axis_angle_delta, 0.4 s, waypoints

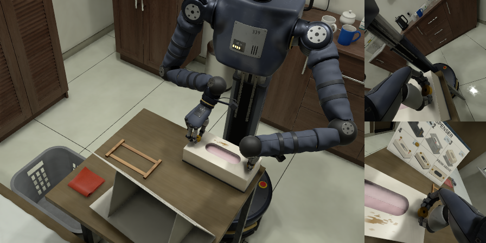R 330 -74 875, 1 0 -100, 95 -30 0, 22, tips 14 27 124, 24 65 125, 5 64 124, -10 43 56, -22 42 51. L 358 161 874, 0 0 -100, 99 11 -1, 22, tips 15 -28 124, 24 -65 125, 6 -66 125, -10 -43 56, -22 -42 51. Base. Camera 1347 292 1974, -67 -29 -69, -44 90 5

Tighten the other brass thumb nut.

right position: 0.2 0.1 0.0; rotation: -0.01 0.01 1.00 33.3; gripper: 2.9; thumb: -0.1 -0.4 0.0; index: 0.0 0.4 0.0; middle: 0.1 0.4 0.0; ring: 0.0 0.0 0.0; little: 0.0 0.0 0.0
left position: 0.0 0.0 0.0; rotation: 0.02 -0.01 1.00 33.6; gripper: 3.0; thumb: 0.0 0.5 0.0; index: 0.0 -0.3 0.0; middle: 0.0 -0.3 0.0; ring: 0.0 0.0 0.0; little: 0.0 0.0 0.0
base: 0.0 0.0 0.0
